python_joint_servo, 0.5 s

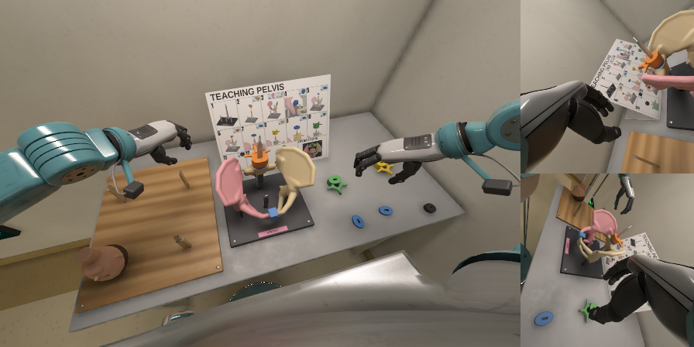R joints 129 115 -120 136 95 -63 -34, 317 -358 203, 8 -5 -100, 61 80 1, 61, tips 15 9 125, 24 85 125, 6 85 126. L joints 67 49 -65 125 42 -56 29, 499 100 220, 31 -11 -95, -66 69 -29, 32, tips 15 -23 125, 23 -70 126, 7 -70 125. Torso joints 295. Base. Head -15 55. Camera 142 -19 577, 55 -15 -82, -26 -97 0
right.servo_j([2.250, 2.008, -2.099, 2.367, 1.665, -1.102, -0.590])
right.gripper.move(0.061)
right.move_thumb(0.015, 0.009, 0.125)
right.move_index(0.024, 0.085, 0.125)
right.move_middle(0.006, 0.085, 0.126)
left.servo_j([1.163, 0.859, -1.137, 2.183, 0.738, -0.972, 0.505])
left.gripper.move(0.032)
left.move_thumb(0.015, -0.023, 0.125)
left.move_index(0.023, -0.070, 0.126)
left.move_middle(0.007, -0.070, 0.125)
torso.move(0.295)
base.move(0.000, 0.000, 0.000)
head.move(-0.260, 0.962)

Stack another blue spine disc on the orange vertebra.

right.servo_j([2.217, 2.028, -2.226, 2.200, 1.856, -1.219, -1.183])
right.move_thumb(0.015, 0.008, 0.125)
right.move_index(0.024, 0.084, 0.125)
right.move_middle(0.006, 0.084, 0.126)
left.servo_j([1.165, 0.858, -1.137, 2.183, 0.739, -0.975, 0.506])
left.gripper.move(0.031)
left.move_index(0.024, -0.070, 0.126)
left.move_middle(0.007, -0.071, 0.125)
